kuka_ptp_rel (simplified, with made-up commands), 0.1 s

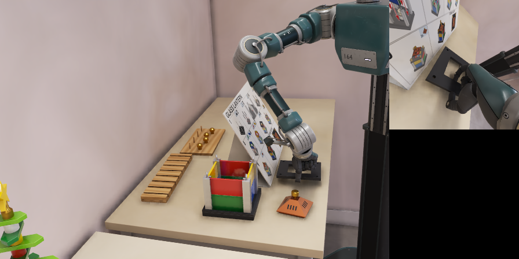R joints 83 4 -134 92 110 -71 -140, 326 -20 19, 1 1 -100, -79 -62 -1, 16, tips 18 25 106, 22 68 109, 6 45 63, -10 43 56, -22 42 51. Torso joints 818. Base. Camera 1222 891 714, -45 -81 -36, -85 51 -9

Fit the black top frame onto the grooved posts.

PTP_REL {A1 -0.14, A2 2.11, A3 2.26, A4 0.69, A5 0.38, A6 -1.10, A7 2.41}
GRIP(1.2)
SET_torso({t1 -1.0})
